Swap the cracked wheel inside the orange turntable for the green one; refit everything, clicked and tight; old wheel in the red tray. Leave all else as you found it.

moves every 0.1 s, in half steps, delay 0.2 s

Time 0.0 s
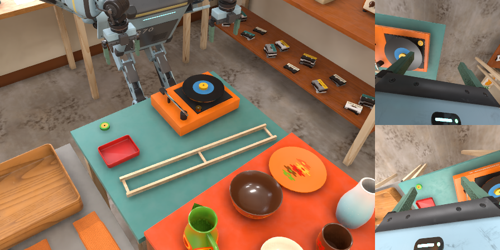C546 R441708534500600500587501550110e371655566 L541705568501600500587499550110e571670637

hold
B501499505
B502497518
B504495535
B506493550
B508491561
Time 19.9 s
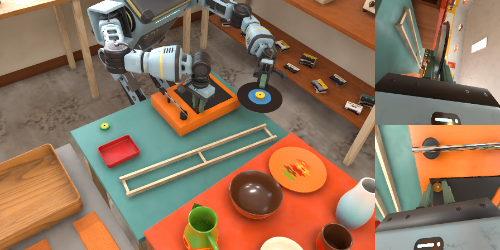C546 R514747506500600500416500554023e439697518 L577731517473502404499400499013e569720643

R500500500500390500500
R502500500500390500500
R502500500500390500500
R500500502500390500500
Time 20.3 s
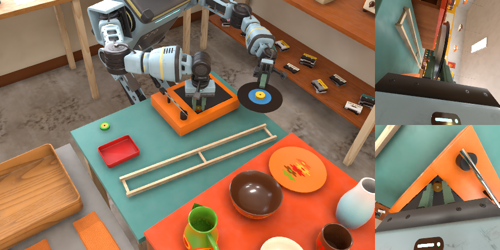C546 R514747506500600500401500484023e439697518 L577731517473501404499400499013e569720643

R500500502500388500500
R500500502500388500500e500500498
R500500502500390500500
R500500502500388500500
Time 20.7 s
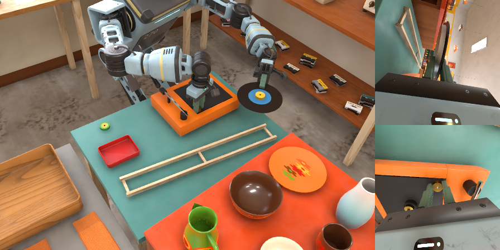C546 R514747506500600500455500411023e439699518 L577731517473502404499400499013e569720643

R500500502500390500500
R500500502500388500500
R500500502500388500500e500498500
R500500502500388500500
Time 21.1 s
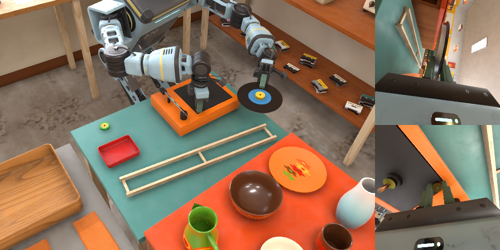C546 R514747506500600500526500403023e439700518 L577731517473502404499400499013e569720643

R500500502502390500500
R500500502502388500500
R500500502500388500500
R500500502500390500500
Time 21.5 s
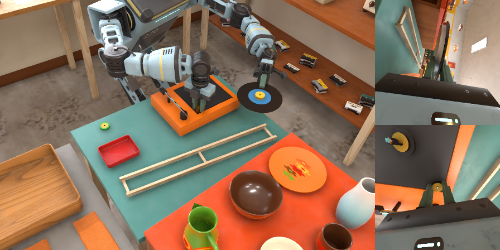C546 R514747506500600500593500464023e439700518 L577731517473502404499400499013e568720643

R500500502500390500500
R500500502500388500500e502496500
R500500500500390500500
R500500500500396500510
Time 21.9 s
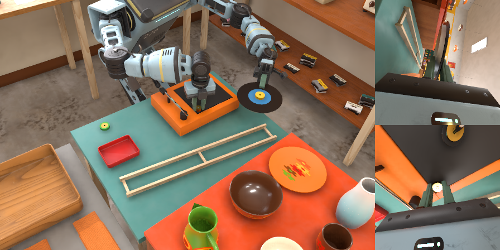C546 R514747506500600500593500536023e439702518 L577731517473502404499400499013e568720643

R500500500500436500508
R500500500500476500500
hold
R498498500500508500500
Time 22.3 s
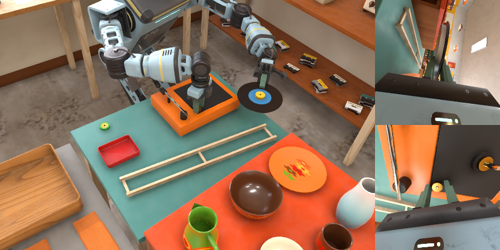C546 R514747506500600500548500588031e439701518 L577731517473502404499400499013e569720643

R498498500500548500500
R500500500500588500500
R500500500500606500500
R500500502500610500500e498494500
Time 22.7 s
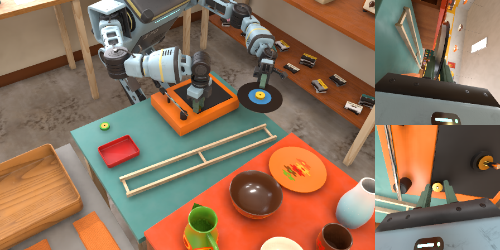C546 R514747506500600500560500580031e439701518 L577731517473502404499400499013e569720643

R500500502500612500500
R500498500500612500500
R500498500500612500500
R498500500500612500500
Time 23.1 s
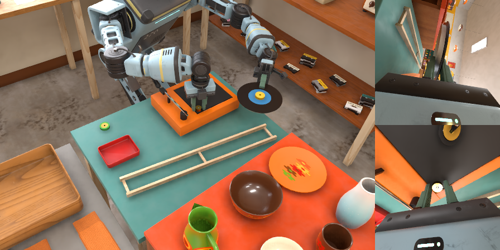C546 R514747506500600500599500511031e439701518 L577731517473502404499400499013e569720643

R498500500500610500500e496494500
R500500500500610500500
R500498500500610500500
R500502502500612500500e498494500
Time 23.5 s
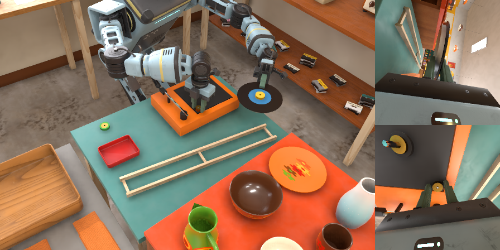C546 R514747506500600500567500426031e439700518 L577731517473502404499400499013e569720643

R500500502500610500500
R500498500500610500500
R500500500500610500500
R500500500500610500500
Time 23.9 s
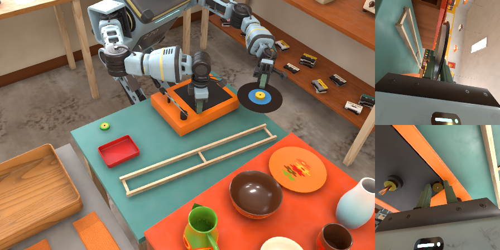C546 R514747506500600500500500400031e439699518 L577731517473502404499400499013e569720643

R498500500500610500500e498490500 Le500504498
R498500500500610500500
R500498502500610500500
R500500502500610500500
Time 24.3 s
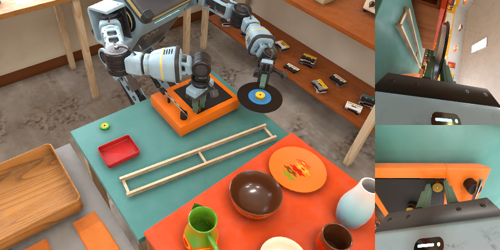C546 R514747506500600500426500433031e439698518 L577731517473502404499400499013e569720643

R500500500498612500500
R498500500500610500500
R500500500500612500500e498490502
R500500500500612500500
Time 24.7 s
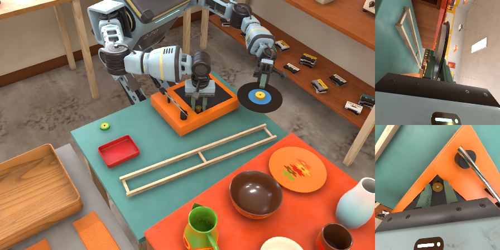C546 R514747506500600500402500520031e439698518 L577731517473502404499400499013e569720643

R500498502500610500500
R500498502500602500500
R500498500500564500500
hold
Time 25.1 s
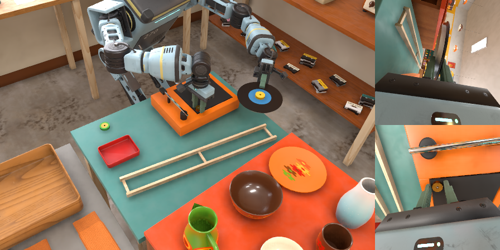C546 R514747506500600500449500586031e439696519 L577731517473502404499400499013e569720643

hold
R500500500500500500469
hold
hold
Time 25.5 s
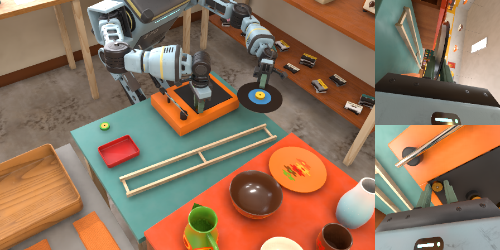C546 R514747506500600500466500594031e439696519 L577731517473502404499400499013e569720643

hold
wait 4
R498500500500454500500
R498500500500408500500
R498500500500390500500e498498500
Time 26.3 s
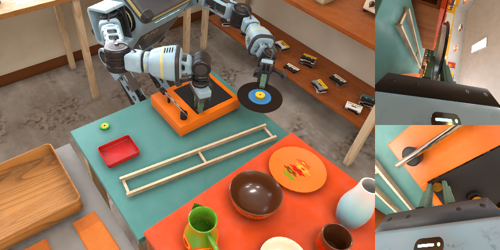C546 R514747506500600500462500593024e439696518 L577731517473502404499400499013e569720643

R500500500500390500500
R500500500500390500500
R500500500500390500500
R500500500500390500500
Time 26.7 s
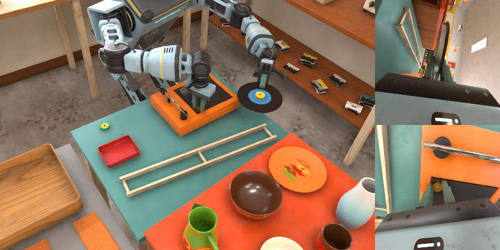C546 R514747506500600500406500535024e439697518 L577731517473502404499400499013e569720643

R500500500500388500500
R500500500500390500500
R500500500500390500500e500502498
R500500500500390500500
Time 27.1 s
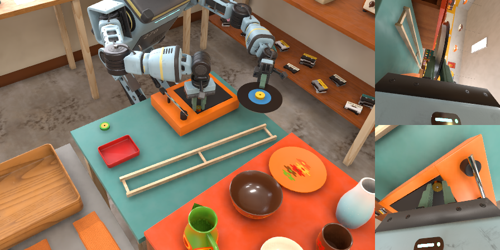C546 R514747506500600500407500464024e439698518 L577731517473502404499400499013e569720643

R500500500500390500500
R502500500500388500500
R502500500500390500500e500500500
R502500500500390500500
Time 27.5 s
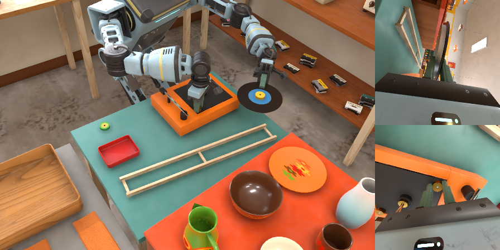C546 R514747506500600500465500407024e439699518 L577731517473502404499400499013e569720643

R502500500500388500500
R502500502500388500500
R502500502500388498500
R502500502500388498500
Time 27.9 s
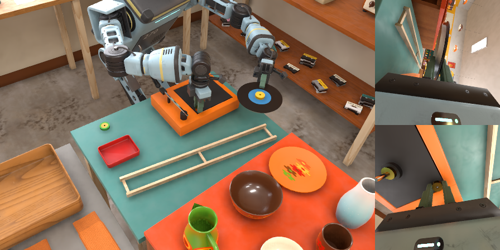C546 R514747505500600500554500416024e439700518 L577731517473502404499400499013e569720643

R500500502500388500500e500498500
R500500502500388500500
R500500502500388500500
R500500502500390500500
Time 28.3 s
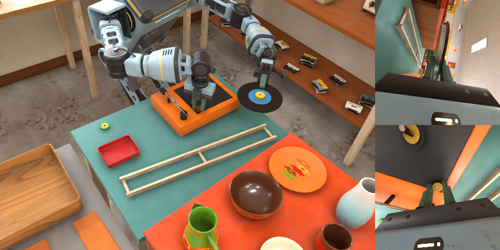C546 R514747505500600500597500474024e439701518 L577731517473502404499400499013e569720643

R500500502500390500500
R500500502500388500500
R500500502500396500510e500500500
R500500502500436500507
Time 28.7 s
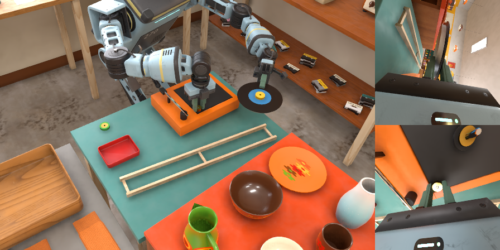C546 R514747505500600500584500554024e439702518 L577731517473502404499400499013e569720643

R500500502500476500500
hold
R498500500500508500500
R498500500500548500500
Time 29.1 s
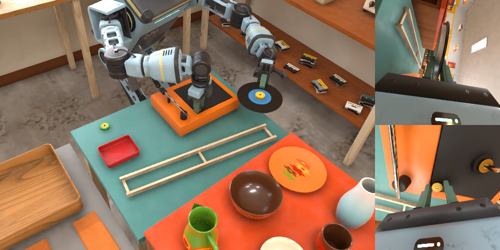C546 R514747506500600500547500588031e439702518 L577731517473502404499400499013e569720643

R500500500500588500500
R500498500500606500500e496496500
R500498500500612500500
R500498500500610500500
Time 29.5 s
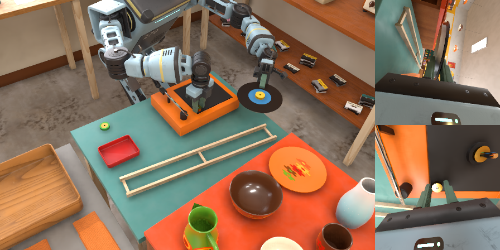C546 R514747506500600500581500559031e439701518 L577731517473502404499400499013e569720643

R500500500500610500500e496492500
R498500500500612500500
R498498500500610500500
R500500500500610500500
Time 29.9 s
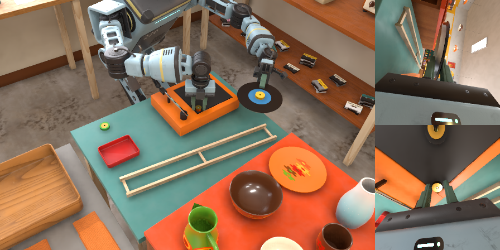C546 R514747506500600500599500490031e439700518 L577731517473502404499400499013e569720643

R500500500500612500500
R500500500500612500500
R500500500500610500500e498490500
R500500500500612500500
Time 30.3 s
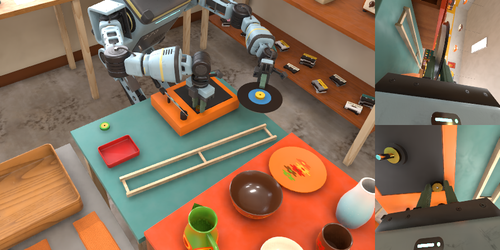C546 R514747506500600500550500414031e439700518 L577731517473502404499400499013e569720643

R500498502500610500500
R498502502500610500500
R498500500500610500500
R500498500500612500500
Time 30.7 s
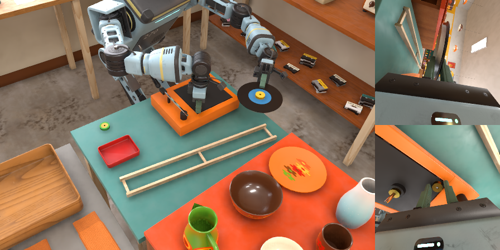C546 R514747506500600500479500402031e439699518 L577731517473502404499400499013e569720643

R500498500500612500500e498492502
R500500500500610500500
R500500500500610500500
R498500500500610500500
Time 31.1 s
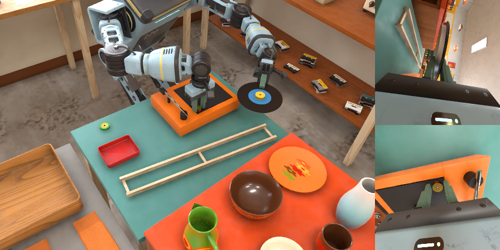C546 R514747506500600500414500450031e439698518 L577731517473502404499400499013e569720643

R498500502500612500500e500490502 Le500504498
R500498502500612500500
R500498500500610500500
R500500500500610500500
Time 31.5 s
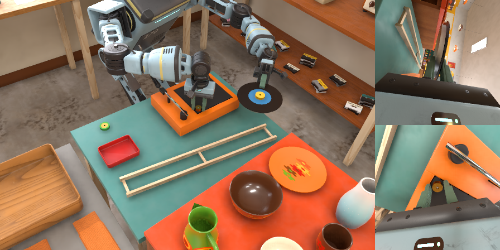C546 R514747506500600500405500531031e439697518 L577731517473502404499400499013e569720643

R500500500500604500500
R500498502500564500500
R500498500500522500500
hold
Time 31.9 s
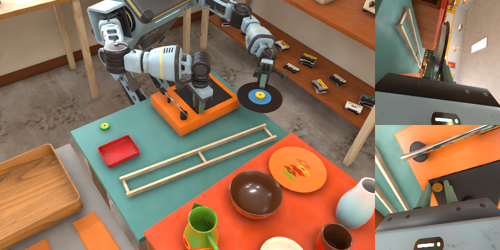C546 R514747506500600500462500593031e439696518 L577731517473502404499400499013e569720643

R498500500500500500469
hold
R500500500
hold
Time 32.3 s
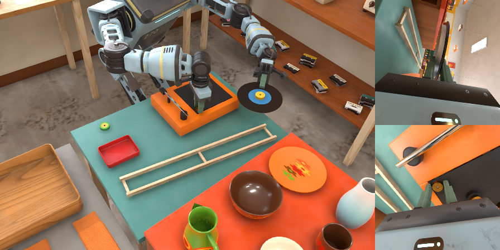C546 R514747506500600500466500594024e439696518 L577731517473502404499400499013e569720643

hold
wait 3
R500500500500454500500
R500500500500408500500e498500500
R500500500500390500500
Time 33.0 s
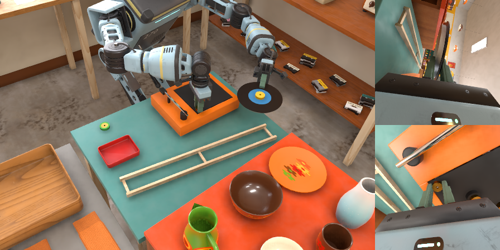C546 R514747506500600500462500593023e439696518 L577731517473502404499400499013e569720643

R500500500500388500500
R500500500500390500500
R500500500500388500500
R500500500500388500500
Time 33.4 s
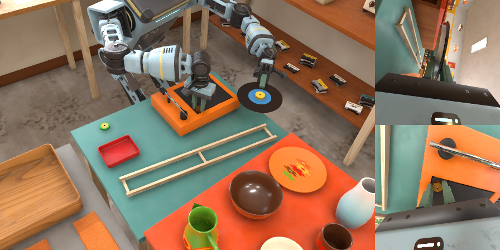C546 R514747506500600500403500526023e439697518 L577731517473502404499400499013e569720643

R500500500500390500500e502498502
R500500500500390500500
R500500500498390500500
R500500500498388500500
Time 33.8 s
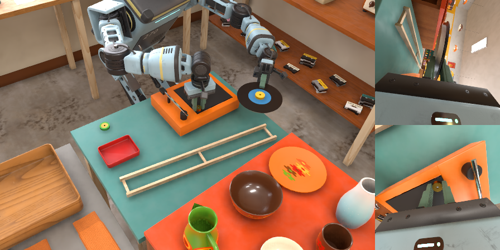C546 R514747506500600500411500454023e439698518 L577731517473502404499400499013e569720643

R500500500500388500500
R500500500500390500500
R500500500500390500500e502500500
R500500500500388500500
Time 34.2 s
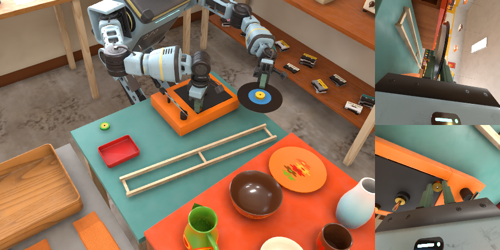C546 R514747506500600500484500401023e439700518 L577731517473502404499400499013e569720643

R500500500500388500500
R500500500500388500500
R500500502500388500500
R500500502500390500500
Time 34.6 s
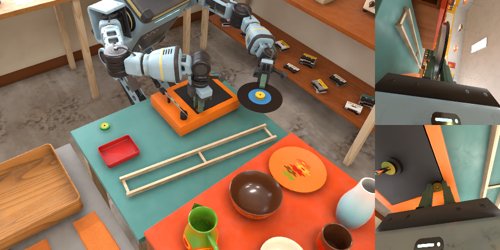C546 R514747506500600500564500423023e439700518 L577731517473502404499400499013e569720643

R500500502500390500500e500498500
R500500502500390500500
R500500502500390500500
R500500502500390500500
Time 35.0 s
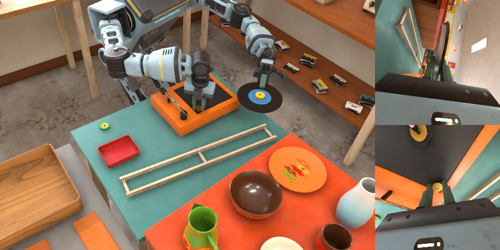C546 R514747505500600500600500495023e439700518 L577731517473502404499400499013e569720643

R500500502500390500500
R500500502500388500500
R500500502500396500510e500498500
R500500502500436500508
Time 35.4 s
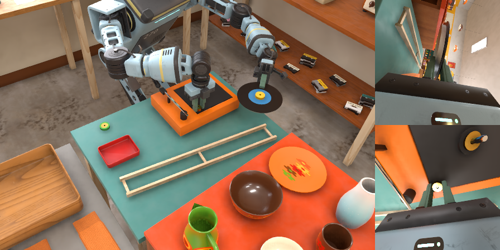C546 R514747505500600500571500571023e439702518 L577731517473502404499400499013e569720643

R500500500500476500500
hold
R498500500500508500500
R500498500500548500500
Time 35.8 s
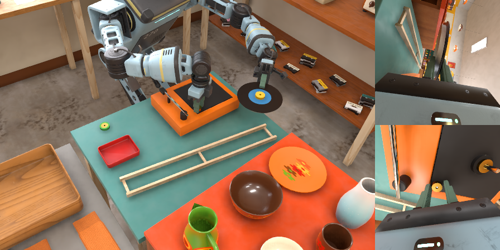C546 R514747506500600500547500588031e439701518 L577731517473502404499400499013e569720643

R500498500500590500500
R500500500500608500500
R498500500500610500500e498492500
R498500500500610500500
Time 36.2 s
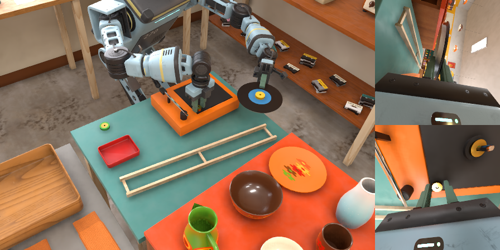C546 R514747506500600500587500550031e439702518 L577731517473502404499400499013e569720643

R500498500500610498500
R500502500500610500500
R500500500500612500500
R500500502500610500500e498492500
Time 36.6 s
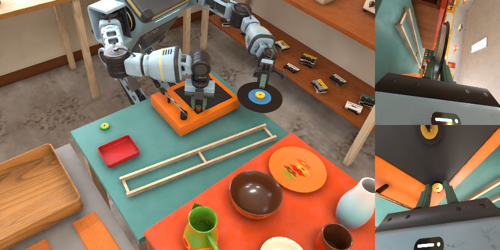C546 R514747506500600500598500479031e439701518 L577731517473502404499400499013e568720643

R498498502500612500500
R498498500500612500500
R500498500500610500500
R500500500500610500500
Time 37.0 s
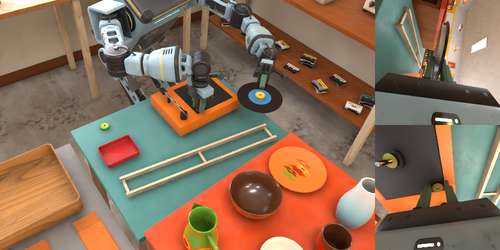C546 R514747506500600500541500409031e439699518 L577731517473502404499400499013e569720643

R500500500500612500500
R500500500500612500500e500492500
R500500500500612500500
R500498502500610500500
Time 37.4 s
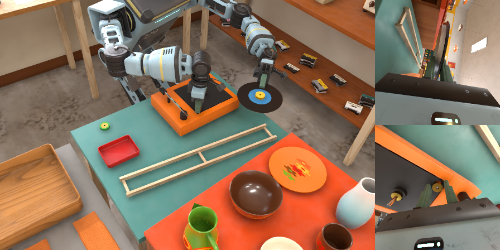C546 R514747505500600500469500405031e439700518 L577731517473502404499400499013e569720643

R498500502500610500500
R500500500500610500500e498492500 Le500504502
R500500500500610500500
R500498500500612500500
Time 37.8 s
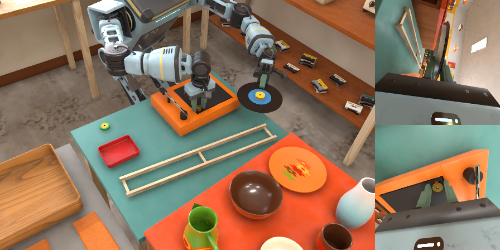C546 R514747506500600500405500468031e439698518 L577731517473502404499400499013e569720643

R500498500500610500500
R498500500500612500500
R498500502500612500500e500490502 Le500502500
R500500502500610500500
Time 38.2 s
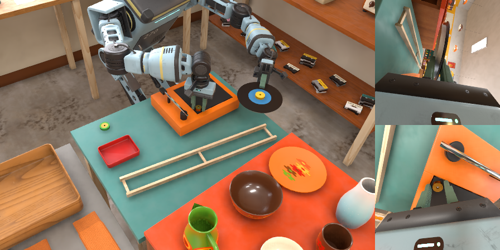C546 R514747506500600500414500550031e439697518 L577731517473502404499400499013e569720643

R500498500500604500500
R500500500500564500500
R500500500
hold
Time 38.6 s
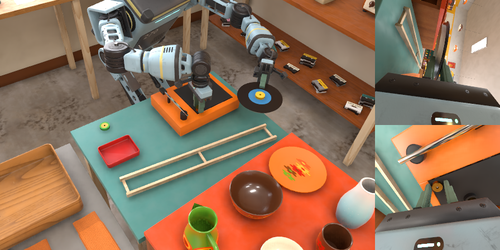C546 R514747506500600500463500593031e439696519 L577731517473502404499400499013e569720643

R500500500500500500469
hold
hold
hold
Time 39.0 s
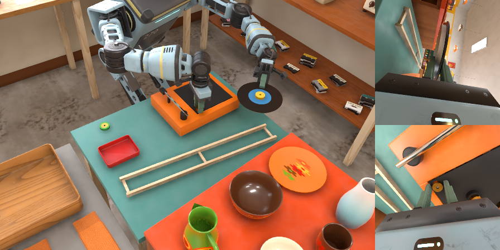C546 R514747506500600500467500594023e439696519 L577731517473502404499400499013e569720643

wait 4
R500498500500452500500
R500498500500406500500
R500498500500392500500
R500498500500390500500e498500500
